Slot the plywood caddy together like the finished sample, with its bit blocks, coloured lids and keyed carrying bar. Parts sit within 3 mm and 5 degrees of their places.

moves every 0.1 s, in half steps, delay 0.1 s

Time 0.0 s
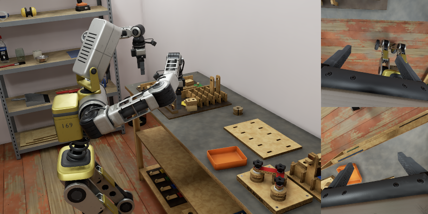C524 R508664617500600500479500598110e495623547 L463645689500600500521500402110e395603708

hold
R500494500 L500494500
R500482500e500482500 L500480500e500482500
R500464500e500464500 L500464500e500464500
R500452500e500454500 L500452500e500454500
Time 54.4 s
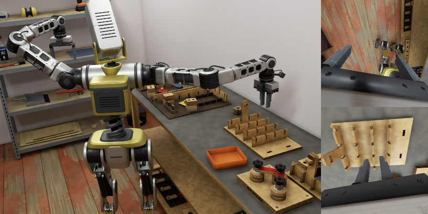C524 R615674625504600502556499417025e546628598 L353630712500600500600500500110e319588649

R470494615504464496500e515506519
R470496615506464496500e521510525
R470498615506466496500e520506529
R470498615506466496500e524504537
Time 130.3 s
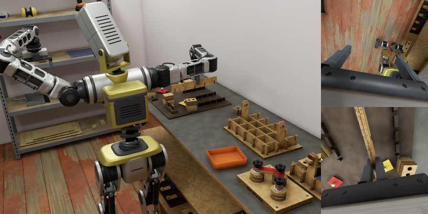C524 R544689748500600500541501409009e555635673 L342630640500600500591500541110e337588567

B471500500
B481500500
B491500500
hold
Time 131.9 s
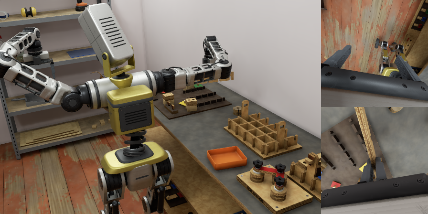C524 R563670716500600500518500402009e568634646 L349630625500600500591500541110e343588554

R569498408498538502500
R571500408498538502500e515490413 Le500500500
R571498410498538500500e507470408
R571496410500538500500e501456408
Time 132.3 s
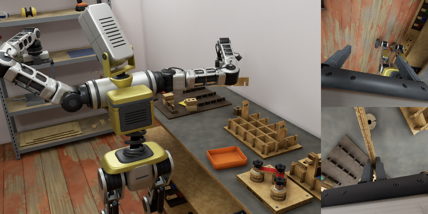C524 R578670697499600500489500401009e573634627 L349630625500600500591500541110e343588554

R571496410500538500500e495454416
R571496410500538500500e490464423
R571498410498538498500e490486435
R571498410498538500500
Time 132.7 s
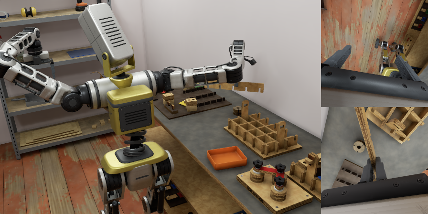C524 R594669677500600500462500408009e572626609 L349630625500600500591500541110e343588554

R571498410500538500500
R571498410500538500500
R571498410500538500500
R571500410498538500500e491500475
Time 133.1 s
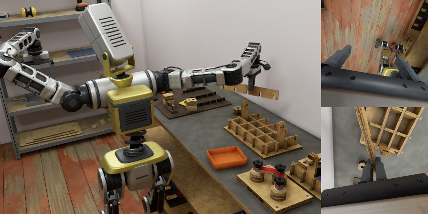C524 R607669660500600500440500420009e570624598 L349630625500600500591500541110e343588554

R569502412498538498500e495506482
R567512416500538498500
R562526419500536500500
R554548429500530500500
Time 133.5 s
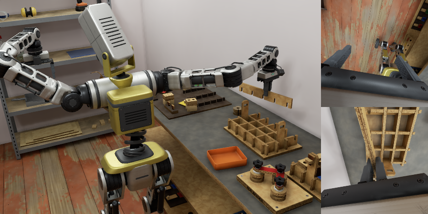C524 R622669641500600500420500440009e569625594 L349630625500600500591500541110e343587554

R543564444500522498500
R530576464498514498500
R517578481498508500500
R506566494500504500500
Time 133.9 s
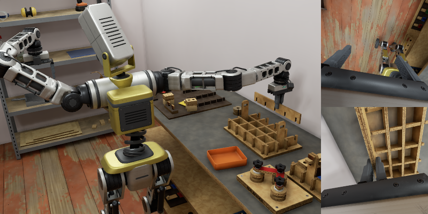C524 R633680627500600500409500458009e569630594 L349630625500600500591500541110e343588554

R502544498
R500522500
R500506500
hold
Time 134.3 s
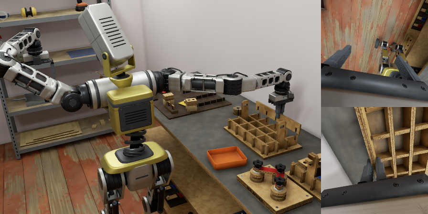C524 R635693625500600500408500461009e569635594 L349630625500600500591500541110e343588554

hold
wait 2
R500498502
hold
hold
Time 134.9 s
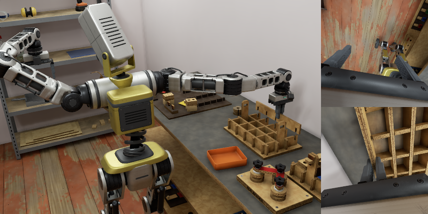C524 R635693626500600500408500460009e569635594 L349630625500600500591500541110e343588554

R498498500
hold
R500502500
R500514498e500514500
R500528498500502500500
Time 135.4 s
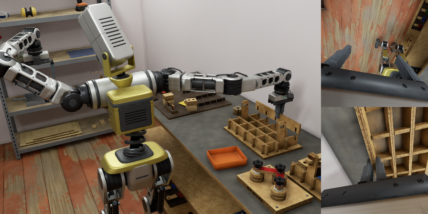C524 R634693626500600500408500460009e569635594 L349630625500600500591500541110e343588554

R500534498
R500530500
R496524508
R493518514
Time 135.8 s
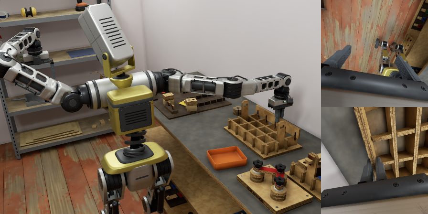C524 R634699625500600500408500461009e569639594 L349630625500600500591500541110e343588554

R495518512
R498518504
R500522500
R500526500
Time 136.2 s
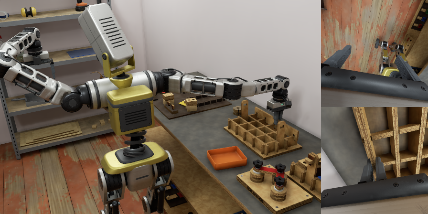C524 R634703627500600500408500461009e569641595 L349630625500600500591500541110e343588554

R500530500
R500530500
R500530498
R500528498
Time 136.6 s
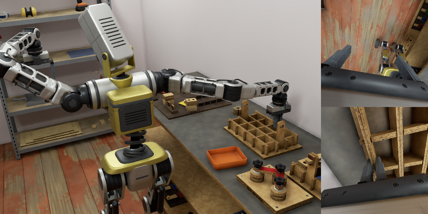C524 R634708627500600500408500461009e569643596 L349630625500600500591500541110e343588554

R500516500
hold
hold
R498508500
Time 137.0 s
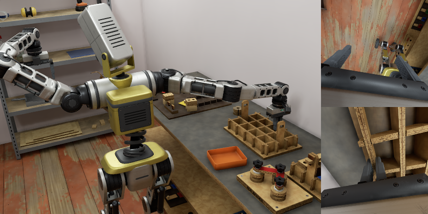C524 R634710627500600500408500461009e570644597 L348630625500600500591500541110e343588554

R498500500500500502513
hold
hold
R500498500
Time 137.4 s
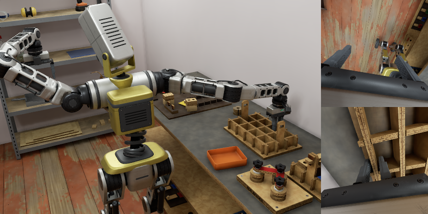C524 R633710627499600500408499461022e569644596 L349630625500600500591500541110e343588554

R500494500
R500480500
R500460500
R498430502e499474490
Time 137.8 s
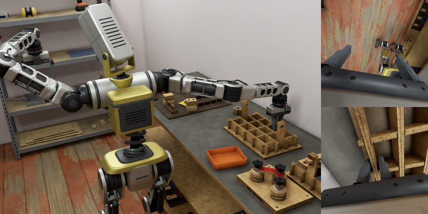C524 R633709627499600500408499461022e569643596 L349630625500600500591500541110e343588554

R494408508500498500540
R485396519500494500540
R474396533500488500533
R461410550500484500500
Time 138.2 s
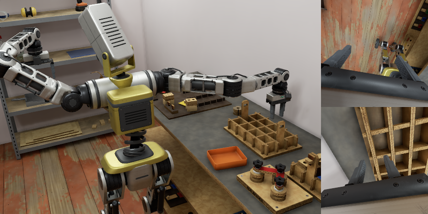C524 R632691629500600500409500459060e569635594 L349630625500600500591500541110e343588554

R450428565500480500500
R439454581500474502500e501482510
R433476588500472502500e503498514
R429492592500470500500
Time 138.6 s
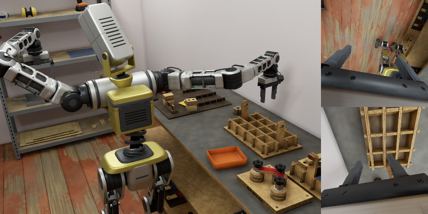C524 R622675642500600500416500446063e569627594 L349630625500600500591500541110e343588554

R429500592500470500500
R429504592500470502500
R429504592502470502500e512508543
R427504590502470500500e511512547
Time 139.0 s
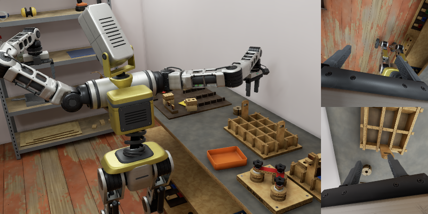C524 R606674662500600499430499429063e571627600 L349630625500600500591500541110e343588554

R425504588500472500500
R423504586500472500500
R421504584500470500500
R418502580500470500500e504510566
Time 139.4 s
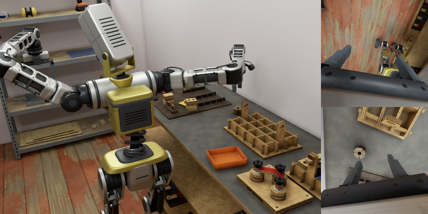C524 R590675681500600500447500415063e573628612 L349630625500600500591500541110e343588554

R414502577502470502500
R410504573502470502500
R406504569500472500500
R404504565500472500500
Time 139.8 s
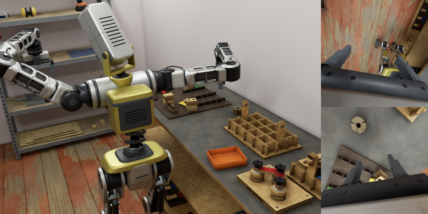C524 R572675697500600500467500406063e573629626 L349630625500600500591500541110e343587554

R402504563500472500500
R401504559500472500500
R399502555500472500500
R397502552502472500500
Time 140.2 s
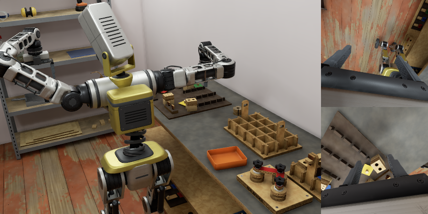C524 R551676711500600499487499401063e570631642 L349630625500600500591500541110e343587554

R397502552502472502500
R397504554500472502500
R397504554500472500500
R399508553500472500500
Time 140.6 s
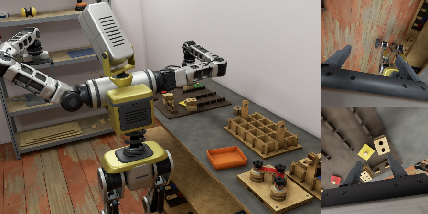C524 R529677722500600500508500400063e561634659 L349630625500600500591500541110e343587554

R403514551502474500500
R409528547502476500500
R418542542500478500500
R438560533500482500500
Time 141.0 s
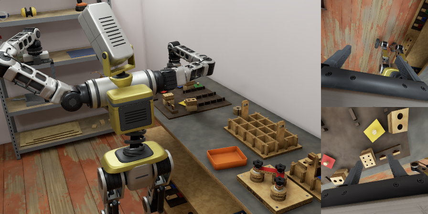C524 R507680733500600500528500404063e548638675 L349630625500600500591500541110e343587554

R459572522502488500500
R479564511
R494544504
R500522500
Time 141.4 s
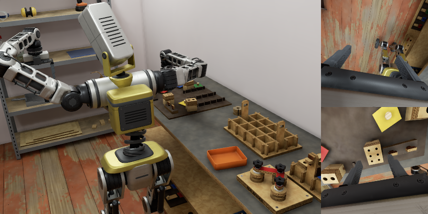C524 R497693738500600500537500407063e540643680 L349630625500600500591500541110e343587554

hold
R500500500
hold
R500502500
R500512500500498502500
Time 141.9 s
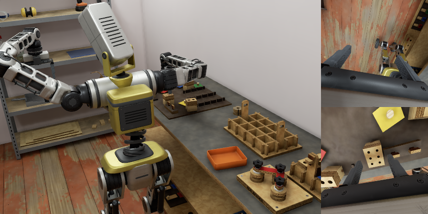C524 R497696738500600500536500407063e540644680 L349630625500600500591500541110e343587554

R502522500
R502532502
R500534500
R500524500
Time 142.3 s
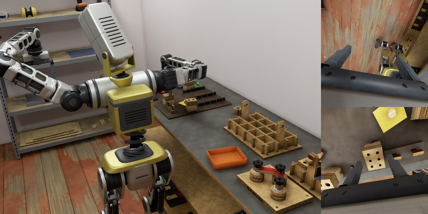C524 R498701738499600500537500407063e540645680 L349630625500600500591500541110e343587554

R500510500500500500460
R500504500500500500460
R500502500498500500460
R500500500500500500490
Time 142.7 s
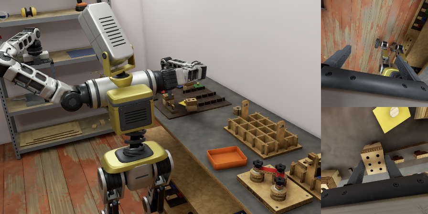C524 R498704738499600500537500407049e540646680 L349630625500600500591500541110e343587554

R500498500500500500490
R500480500500500500490
R500456500e502480504
R502424500e504468504
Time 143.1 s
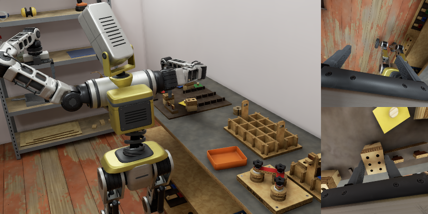C524 R498703738499600500537500407047e540646680 L349630625500600500591500541110e343587554

R506398498500502500500
R523390491500506500500
R547398485500510498500
R575422476500518500500
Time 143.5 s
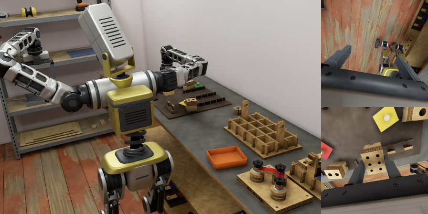C524 R500683738500600500536500407047e542639680 L349630625500600500591500541110e343588554

R596448467500524500500
R610472462502526498500
R614484462502526498500
R614490462500526500500
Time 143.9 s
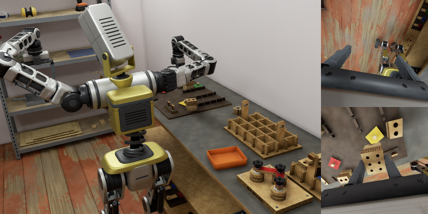C524 R516671732500600501523501403047e553635670 L349630625500600500591500541110e343588554

R614490462500528500500
R614490462502528498500
R614488460502528498500
R614488460500528498500
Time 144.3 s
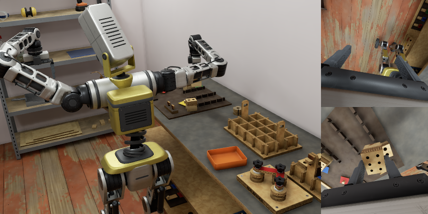C524 R540669724500600502503502400047e564634656 L349630625500600500591500541110e343588554

R614490458500528498500
R611490452500528496500
R607488446502528496500
R602488435502528498500e519500445
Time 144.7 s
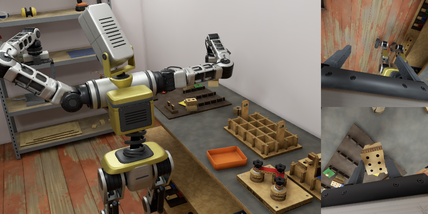C524 R565667715502600502482503402047e569632643 L349630625500600500591500541110e343588554

R598488427500530498500e513500439
R591490419500532498500e512480431
R583490412500532498500e506454418
R571486406500530498500e502456418
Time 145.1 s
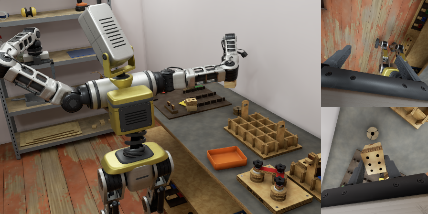C524 R589664699504600502458504409047e573630630 L349630625500600500591500541110e343588554

R566484399500530496500e498474420
R558488395500530498500e491470415
R552490391500528498500e485466415
R548486388500528498500e482480421
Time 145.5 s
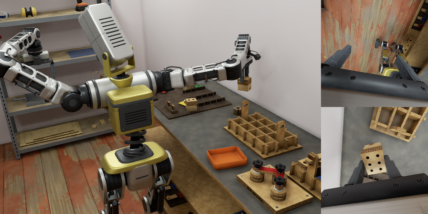C524 R604662677506600502439505421047e572622612 L349630625500600500591500541110e343588554

R546488388500528498500e482496427
R546490388500528498500
R546490388498530498500
R546488388498530498500
